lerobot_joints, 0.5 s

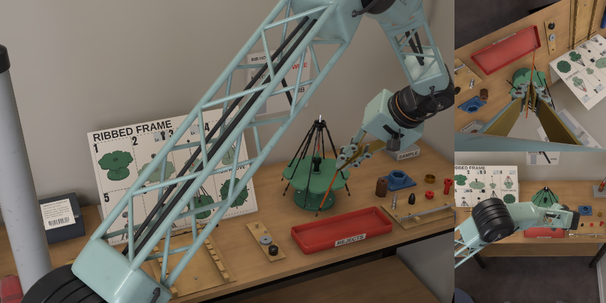R joints -25 53 85 47 52 -65, 762 553 195, -24 53 -81, -76 41 50, 3. Torso joints 162. Camera 8 -562 1036, 31 80 -52, 93 -37 -1
{"j1.pos": -24.6, "j2.pos": 53.4, "j3.pos": 84.9, "j4.pos": 47.3, "j5.pos": 52.5, "j6.pos": -64.7, "grip.pos": 2, "t1.pos": 162.2}

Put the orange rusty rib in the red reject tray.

{"j1.pos": -25.5, "j2.pos": 60.6, "j3.pos": 70.6, "j4.pos": 30.6, "j5.pos": 66.3, "j6.pos": -20.5, "grip.pos": 0, "t1.pos": 162.2}
